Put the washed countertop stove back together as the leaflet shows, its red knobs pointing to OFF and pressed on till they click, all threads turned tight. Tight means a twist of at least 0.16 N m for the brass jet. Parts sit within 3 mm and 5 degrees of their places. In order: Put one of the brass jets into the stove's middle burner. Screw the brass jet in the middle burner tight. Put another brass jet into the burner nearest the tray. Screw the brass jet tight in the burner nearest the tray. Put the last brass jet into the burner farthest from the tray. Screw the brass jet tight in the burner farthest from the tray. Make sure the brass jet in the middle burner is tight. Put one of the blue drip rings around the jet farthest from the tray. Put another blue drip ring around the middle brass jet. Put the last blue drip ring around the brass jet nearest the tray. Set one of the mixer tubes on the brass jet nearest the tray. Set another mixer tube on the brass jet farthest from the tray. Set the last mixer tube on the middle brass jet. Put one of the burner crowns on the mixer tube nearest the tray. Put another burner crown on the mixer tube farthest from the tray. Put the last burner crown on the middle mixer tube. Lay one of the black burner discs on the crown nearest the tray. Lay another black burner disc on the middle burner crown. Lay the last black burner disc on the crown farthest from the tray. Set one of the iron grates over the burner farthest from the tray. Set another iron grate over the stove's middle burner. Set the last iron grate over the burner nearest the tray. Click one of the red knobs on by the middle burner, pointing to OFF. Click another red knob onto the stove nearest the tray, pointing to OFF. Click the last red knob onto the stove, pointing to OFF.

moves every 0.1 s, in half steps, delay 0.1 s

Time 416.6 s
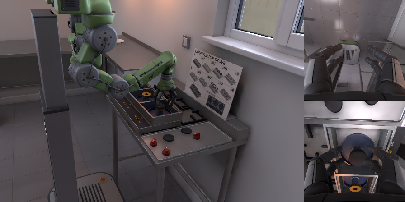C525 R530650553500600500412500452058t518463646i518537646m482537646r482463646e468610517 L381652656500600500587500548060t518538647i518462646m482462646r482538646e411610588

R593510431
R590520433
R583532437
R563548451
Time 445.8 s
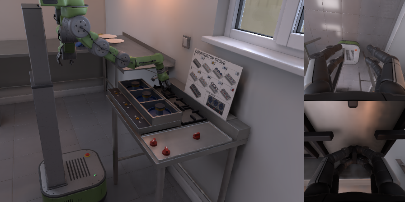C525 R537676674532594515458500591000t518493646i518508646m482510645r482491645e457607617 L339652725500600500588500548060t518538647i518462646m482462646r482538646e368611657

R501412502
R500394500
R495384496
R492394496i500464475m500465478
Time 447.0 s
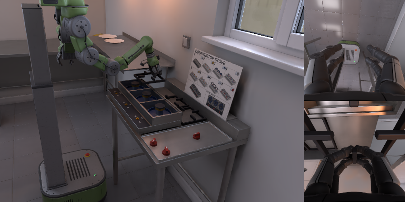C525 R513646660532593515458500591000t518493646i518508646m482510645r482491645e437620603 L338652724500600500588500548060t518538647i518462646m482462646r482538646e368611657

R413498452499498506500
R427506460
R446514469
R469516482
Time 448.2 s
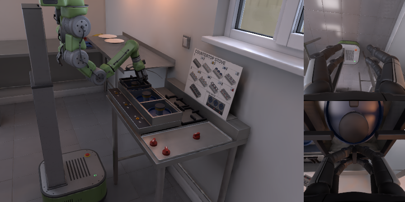C525 R494651650530594515457500590000t518493646i518508646m482510645r482491645e424627593 L339652724500600500588500548060t518538647i518462646m482462646r482538646e368611657

R500498500497498502500
R499502498497498502500
R497504499
R496504498
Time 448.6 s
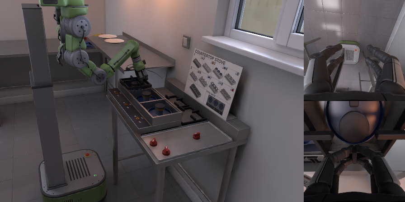C525 R494652650530594514456501590000t518493646i518508646m482510645r482491645e425627594 L339652724500600500588500548060t518538647i518462646m482462646r482538646e368611657

R496504498
R498504497
R499504498
hold
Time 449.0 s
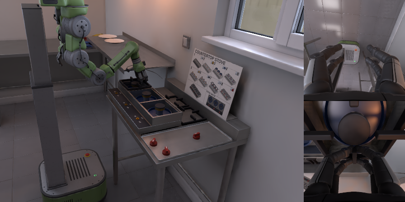C525 R494654650530594514456501590000t518493646i518508646m482510645r482491645e424627593 L339652724500600500588500548060t518538647i518462646m482462646r482538646e368611657

R496496498
hold
Rt500524485i500463473r500534478
R497500499500500500500t500519490i500471481m500473485r500527485
Rt500507497i500489495m500490496r500510496
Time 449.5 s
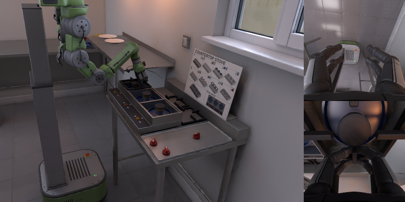C525 R494654650531594514456501590000t518493646i518508646m482510645r482491645e424628593 L339652724500600500588500548060t518538647i518462646m482462646r482538646e368611657

Rt500499500i500501500m500500501r500500501
R498500497t500499500i500501500m500501500r500499500
Rt500499500i500501500m500502500r500499500
Rt500499499i500501499m500502499r500498499
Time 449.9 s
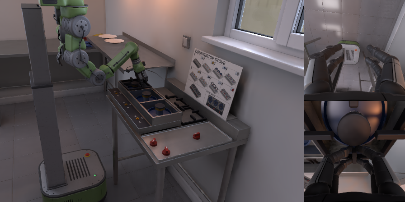C525 R494654650531594515456501590004t518490646i518511647m482512646r482489646e424628593 L339652724500600500588500548060t518538647i518462646m482462646r482538646e368611657

Rt500494499i500506499m500506500r500494500
Rt500492500i500509499m500508501r500492501
R499500498m500509502r500490502
Rt500497501i500504500m500509502r500491502
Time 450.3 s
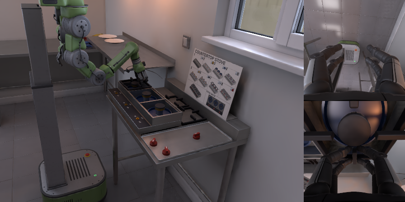C525 R494654650531594514456501590016t518484646i518516646m482516645r482484645e424628593 L338652724500600500588500548060t518538647i518462646m482462646r482538646e368611657

Rr500492501
Ri500499500m500506501r500494501
Rm500505501
hold
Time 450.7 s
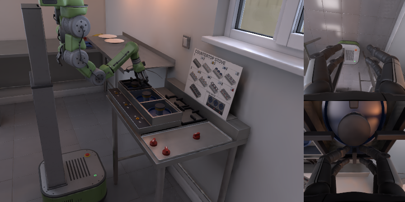C525 R494654650531594514456501590020t518482647i518518646m482522646r482478646e424628593 L338652724500600500588500548060t518538647i518462646m482462646r482538646e368611657

Rr500498501
Rm500502501r500499501
R499500498r500500501
R499490498
R503474501t500499500i500501501m500499501r500501501
R510454508m500496500r500503500
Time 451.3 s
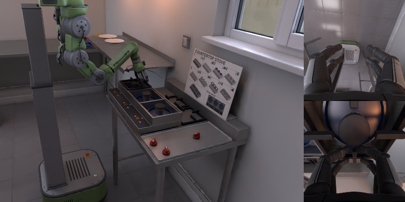C525 R494652650531594514456501590020t518482647i518518646m482524647r482477647e425627594 L339652724500600500588500548060t518538647i518462646m482462646r482538646e368611657

R518446517i500501500r500504499
R536460536r500503499
R554488553502502499500
R560524558
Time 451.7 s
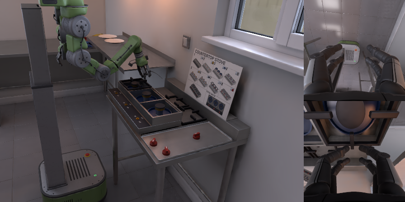C525 R501645657531594514456501590022t518481647i518519647m482520647r482481647e433622601 L338652724500600500588500548060t518538647i518462646m482462646r482538646e368611657

R554552553
R536568536
R518568517
R505554504
